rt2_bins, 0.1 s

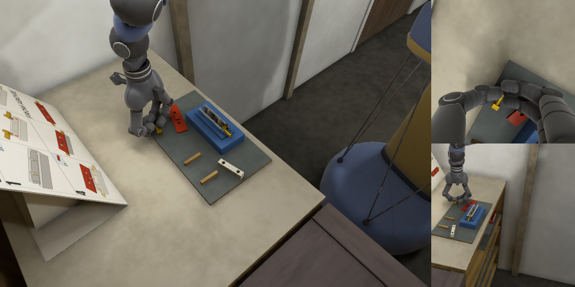R 948 -238 817, 1 0 -100, -78 -63 0, 0, tips 0 -12 158, 15 5 159, -15 11 160. Base. Camera 998 319 1422, -23 -57 -79, -91 41 -2

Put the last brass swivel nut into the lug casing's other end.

0 119 129 134 127 128 130 255 128 128 128 128 128 128 128 128 128 128 128 128
